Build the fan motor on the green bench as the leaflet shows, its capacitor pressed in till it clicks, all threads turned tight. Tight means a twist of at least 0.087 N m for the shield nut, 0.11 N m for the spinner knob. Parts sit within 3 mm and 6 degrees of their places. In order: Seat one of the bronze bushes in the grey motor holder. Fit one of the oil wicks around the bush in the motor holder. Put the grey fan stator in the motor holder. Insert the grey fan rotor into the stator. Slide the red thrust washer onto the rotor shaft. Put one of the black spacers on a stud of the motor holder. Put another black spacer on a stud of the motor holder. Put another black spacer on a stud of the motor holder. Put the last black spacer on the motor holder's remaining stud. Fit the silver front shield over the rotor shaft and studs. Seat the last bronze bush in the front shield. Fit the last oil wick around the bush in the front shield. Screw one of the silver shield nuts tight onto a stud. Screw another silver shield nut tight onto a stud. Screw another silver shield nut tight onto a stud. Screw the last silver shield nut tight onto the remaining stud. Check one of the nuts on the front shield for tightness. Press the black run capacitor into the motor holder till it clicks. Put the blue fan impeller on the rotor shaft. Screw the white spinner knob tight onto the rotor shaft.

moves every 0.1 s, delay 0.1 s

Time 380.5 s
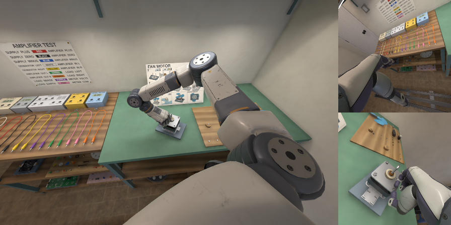C547 R492631353510599504597491478004t518533607i518561607m506543574r490540566l478539558e533549351 L370555238500600500559500419096t515512623i521394624m504394625r487393622l472396602e385549147

hold
Rt500505500i500496501
hold
R500500500500501500500t500504500i500495500l501499501
R501501500500502500500t500498500i501494500
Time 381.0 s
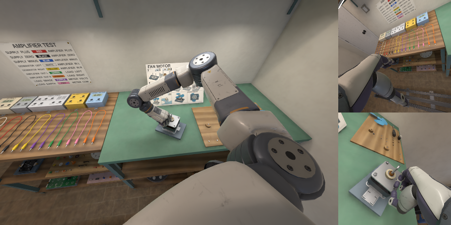C547 R492631353510599504597491477000t518536607i518558608m506543574r490540566l478540559e533549351 L370555238500600500559500419096t515512623i521394624m504394625r487393622l472396602e385549147

R501501500500506500500t500500498i500497498m500500499l501500500
R500501499501513501500t501504496i501495496m500500497r500500497l500500498
R499500500503528501500t501509495i501493495
R498500500504541502500m500500497l501500497
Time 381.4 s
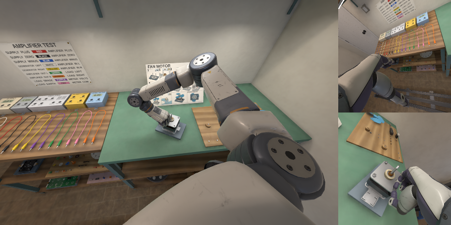C547 R492631353510599503595492470000t517535606i519556608m506543573r490540566l479539559e533550351 L370555238500600500559500419096t515512623i521394624m504394625r487393622l472396602e385549147

R498500500505554502500t501509496m500500497r500500497e521505501
R498500500506560502500i502492496m500500497l501501497 Le501497498
R498499501506564502500m500500497r500500497
R499500501506565502500m500500497r500500497l500500498e546501498
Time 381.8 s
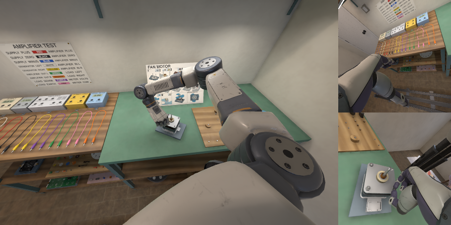C547 R492633353510599504558497419000t518536606i519556608m507544569r491540562l480539556e540554352 L370556238500600500559500419096t515512623i521394624m504394625r487393622l472396602e386549146

R499499501506566503500m500500497l500500498
R499499501507565502500t501508496m500500497r499500497l500500498
R499499501506561502500e555497489
R499499501505554502500m500501497r499501498l500501498
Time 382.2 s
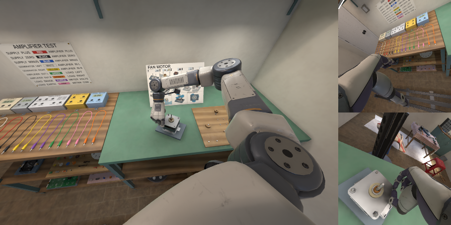C547 R491632353510599504478506403000t518536606i520555607m507544566r491540559l479540553e558554350 L370556238500600500559500419096t515512623i521394624m504394625r487393622l472396602e385549146

R499499500503534502500
hold
Ri500493496m500501499r500502499l500501499
R499500499500500500500
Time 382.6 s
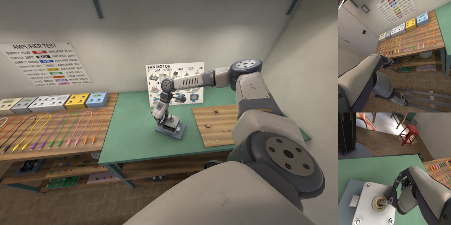C547 R491632354510599503433509426000t517536606i520555608m507545563r490541557l479541552e570553347 L370555238500600500559500419096t515512623i521394624m504394625r487393622l472396602e385549147

hold
hold
Rt501504498i501497498
R499500499500495500500t501500500i501500500
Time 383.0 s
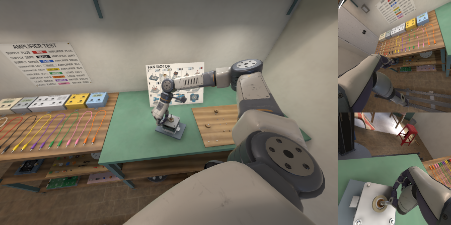C547 R491632354510599503433509427000t518536606i519555608m507545562r490542556l478542551e571553347 L370556238500600500559500419096t515512623i521394624m504394625r487393622l472396602e385549147

R499499499499480499500t500498500i500502500e483497506
R500499498497462499500t500496501i500504500
R500499499495445498500t499497500i499503500
R500500498494436498500i499504500m500499501r500499501l500499501e445502511
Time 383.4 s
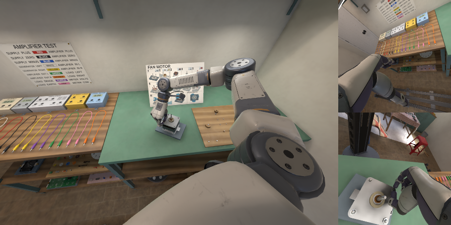C547 R491632353509600504458507410004t518533607i519558608m507545562r490542556l478542551e566553349 L370556238500600500559500419096t515512623i521394624m504394625r487393622l472396602e385549147

R501499499493432497500t500501500m500499505r500500503l500499504
R501499499493431497500t500502500m500499506r500499504l500499503e447498504
R502500499493432497500m500501507r500499507l501498506
R502501499494431497500m500500506l500500503e460495500
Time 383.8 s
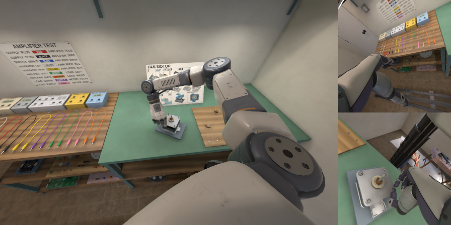C547 R491631353509600503542499409005t518533607i518561608m507544567r490541559l478540554e547554352 L370556238500600500559500419096t515512623i521394624m504394625r487393622l472396602e385549147

R503502500494431497500m500500502r500499504l500500503
R502501501495436497500m500500502r500500502l500500502e477491499
R501500500496457497500m500500502r500500502 Le500500500
R500500500498479498500m500499503
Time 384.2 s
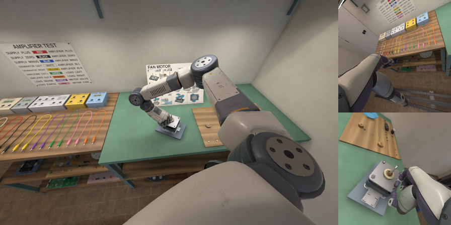C547 R492632353509600503596492472004t518533607i518561608m507544571r490540565l478540558e535553351 L370556238500600500559500419096t515512623i521394624m504394625r487393622l472396602e386550146

Rm500500502l501500501
Rm500500501
hold
Rt500504500i501495500
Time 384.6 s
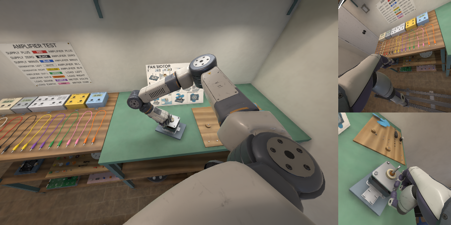C547 R492632353510599503598491481004t518533606i518561608m507544574r490540566l479539559e533551351 L370556238500600500559500419096t515512623i521394624m504394625r487393622l472396602e385549147

hold
R501500500500501500500t500504500i501495500
Rt500498499i500499499
R501500500501504500500t500501498i500497498m500500499r500500499
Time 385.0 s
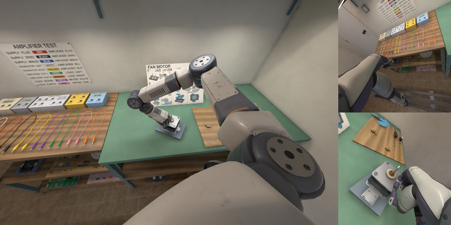C547 R492632353510599503598491481000t517536607i519557609m507544574r490540566l479539559e533551351 L370556238500600500559500419096t515512623i521394624m504394625r487393622l472396602e385549147

R500500500501509500500t501505496i501494496m500500497r500500497l500500497e501500500
R499500500502520501500t501508496i501492496
R499500500503535502500i501493496m500500497r500500497e507503502
R499500500505549502500t501508496i501492496m500500497r500500497l501501498
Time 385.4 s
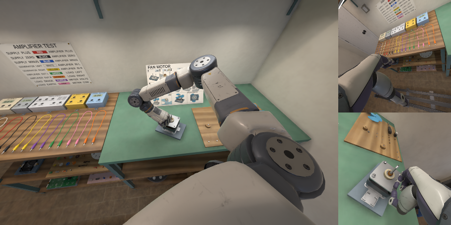C547 R492632353510599503593492464000t518535606i519556608m507544571r490540563l479539557e534552352 L370556238500600500559500419096t515512623i521394624m504394625r487393622l472396602e385549147

R498501500506560502500m500500497l501501498
R498501501506565502500m500500497r500500497l501501498e532506501
R498501501506566502500m500500497r500500497l500500498
R499500501507566502500e548498497
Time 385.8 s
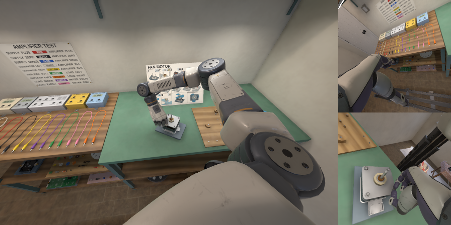C547 R491632353510599503541499409000t518535606i519556608m507544568r490540560l479541554e542554352 L370556238500600500559500419096t515512623i521394624m504394625r487393622l472396602e385549147

R499500501507566503500m500500497r500501497l500500498
R499500502506564503500e555495491
R500500502506560503500
R500500501504544502500m500501498r499501499l500501499
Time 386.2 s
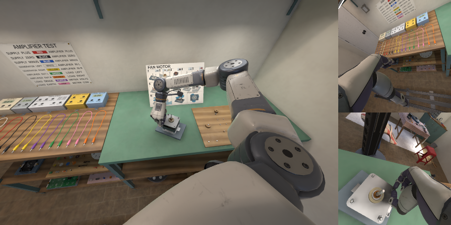C547 R491632353510599503459507409000t518535606i519556608m507544564r490541557l479540552e561554350 L370556238500600500559500419096t515512623i521394624m504394625r487393622l472396602e385549146

R500500500502524501500
hold
Rr500502499
hold
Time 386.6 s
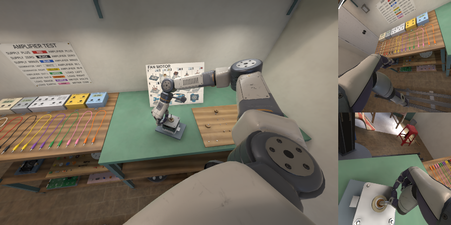C547 R491632353510599503433509426000t518535606i519556608m507545563r490542556l478541551e571553347 L370556238500600500559500419096t515512623i521394624m504394625r487393622l472396602e385549146

Rt500507497i501494497r500501499
Rt500502499i500498499r500499500
R500500500500496500500t500499500i500501500
R500500499499482500500t500497500i500503500
R500500499497464499500t500497500e470501509
R499499499495448498500
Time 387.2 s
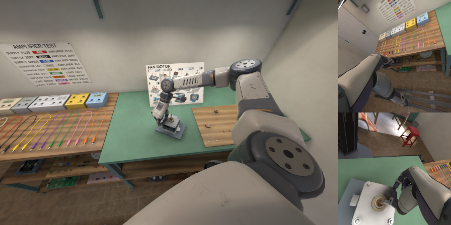C547 R491632354509599503439508421002t518534606i519557608m507545563r490542556l478542551e569553347 L370556238500600500559500419096t515512623i521394624m504394625r487393622l472396602e385549147

R499499499494439498500t500501500i499503500m500499505r500500503l500500503e446501511
R500499498494435498500m500499506r500499503l500499503
R501499498494434497500m500500506r500498507l501497504e447499505
R502500499494434497500m499500506r500499505l501498505
